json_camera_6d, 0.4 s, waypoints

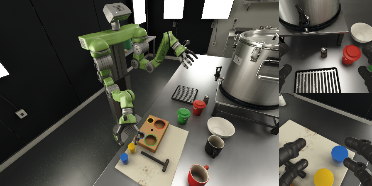R -56 264 670, 8 95 -30, -100 9 1, 57, tips 18 -36 147, 18 37 147, -18 37 147, -18 -37 146. L 385 -227 929, 68 74 -4, -60 52 -61, 110, tips 18 63 147, 18 -63 147, -18 -63 147, -18 63 147. Base. Camera 751, -8 -79 -60
{"right": {"position": [-0.056, 0.264, 0.670], "rotation": [-0.038, -0.302, -0.953, -0.996, 0.086, 0.012], "gripper": 0.057, "thumb": [0.018, -0.036, 0.147], "index": [0.018, 0.037, 0.147], "middle": [-0.018, 0.037, 0.147], "ring": [-0.018, -0.037, 0.146]}, "left": {"position": [0.385, -0.227, 0.929], "rotation": [0.430, -0.436, -0.790, -0.597, 0.519, -0.611], "gripper": 0.110, "thumb": [0.018, 0.063, 0.147], "index": [0.018, -0.063, 0.147], "middle": [-0.018, -0.063, 0.147], "ring": [-0.018, 0.063, 0.147]}, "base": [0.000, 0.000, 0.000]}

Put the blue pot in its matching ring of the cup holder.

{"right": {"position": [-0.088, 0.288, 0.662], "rotation": [-0.087, -0.305, -0.948, -0.996, 0.040, 0.079], "gripper": 0.057, "thumb": [0.018, -0.037, 0.147], "index": [0.018, 0.037, 0.147], "middle": [-0.018, 0.037, 0.147], "ring": [-0.018, -0.037, 0.146]}, "left": {"position": [0.385, -0.227, 0.929], "rotation": [0.430, -0.437, -0.790, -0.597, 0.519, -0.612], "gripper": 0.110, "thumb": [0.018, 0.063, 0.147], "index": [0.018, -0.063, 0.146], "middle": [-0.018, -0.063, 0.146], "ring": [-0.018, 0.063, 0.147]}, "base": [0.000, 0.001, 0.000]}
